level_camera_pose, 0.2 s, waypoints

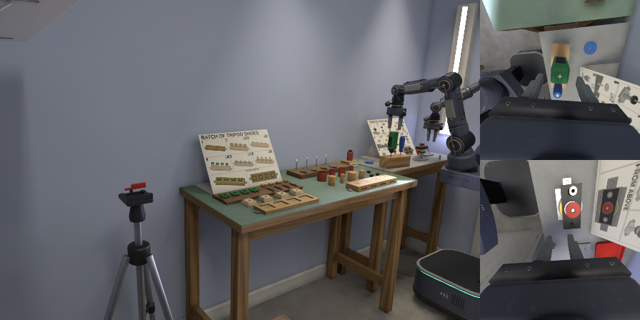R 1320 406 2434, 0 100 0, -56 0 83, 30. L 959 295 2206, -1 100 0, -40 0 92, 66. Base. Camera 548, 0 23 97, 100 -2 0
R830602858500600500444500583030 L740574801499600500460500592066 B500500500

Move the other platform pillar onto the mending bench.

R817600855500600500444500583030 L740574802
